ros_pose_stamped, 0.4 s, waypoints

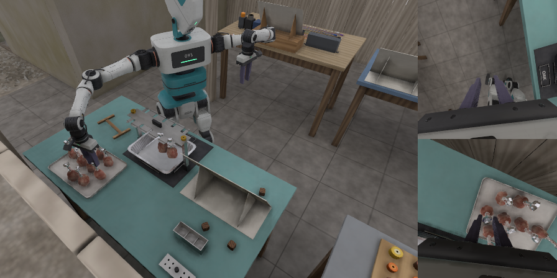R 431 -656 128, 0 0 -100, -76 -65 0, 31. L 340 269 300, 0 0 -100, 33 -94 0, 38. Base. Camera 1418 -487 1091, -64 31 -70, 44 90 -1
right_pose: {position: {x: 0.4310, y: -0.6560, z: 0.1281}, orientation: {x: 0.909, y: -0.416, z: -0.002, w: 0.001}}
right_gripper: {position: 0.0309}
left_pose: {position: {x: 0.3403, y: 0.2692, z: 0.3003}, orientation: {x: -0.986, y: -0.168, z: 0.001, w: 0.000}}
left_gripper: {position: 0.0383}
base: {forward: 0.0000, left: 0.0000, turn_left: 0.000}

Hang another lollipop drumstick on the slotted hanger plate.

right_pose: {position: {x: 0.4308, y: -0.6538, z: 0.1331}, orientation: {x: 0.913, y: -0.408, z: 0.001, w: -0.002}}
right_gripper: {position: 0.0196}
left_pose: {position: {x: 0.3402, y: 0.2696, z: 0.3004}, orientation: {x: -0.986, y: -0.169, z: 0.001, w: 0.000}}
base: {forward: -0.0002, left: 0.0000, turn_left: 0.000}
